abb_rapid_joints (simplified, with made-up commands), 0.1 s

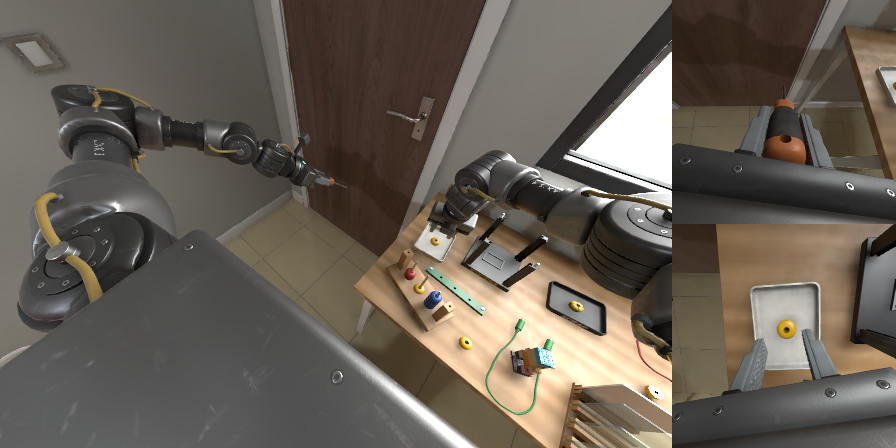R joints 89 -9 -114 55 -62 0 -30, 643 22 79, 26 4 -96, 13 -99 0, 42. L joints 98 77 -122 116 -19 -19 -85, 553 415 159, 70 -25 -67, -34 -94 0, 32. Torso joints 717. Base. Camera 111 45 646, 50 36 -79, 59 -81 0
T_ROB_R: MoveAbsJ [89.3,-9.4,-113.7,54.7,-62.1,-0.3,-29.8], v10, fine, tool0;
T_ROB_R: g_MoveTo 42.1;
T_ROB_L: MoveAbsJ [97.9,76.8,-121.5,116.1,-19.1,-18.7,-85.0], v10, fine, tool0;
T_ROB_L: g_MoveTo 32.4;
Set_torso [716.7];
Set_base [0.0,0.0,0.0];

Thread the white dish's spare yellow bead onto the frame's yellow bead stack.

T_ROB_R: MoveAbsJ [88.8,-9.6,-114.0,54.0,-61.6,-0.4,-30.2], v30, fine, tool0;
T_ROB_L: g_MoveTo 0.0;
Set_base [0.1,0.0,0.0];
